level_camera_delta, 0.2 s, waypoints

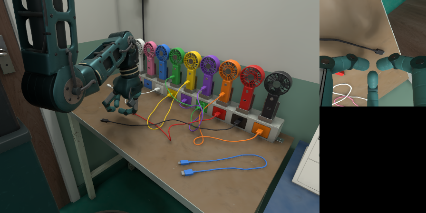R -153 378 618, -44 89 12, -86 -46 23, 15, tips 0 -15 136, 14 8 136, -14 8 137. Base. Camera 439, 1 50 86, 100 -1 0

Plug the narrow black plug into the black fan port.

R496500502499497498499t500500500i499500499m500500500 B500500500
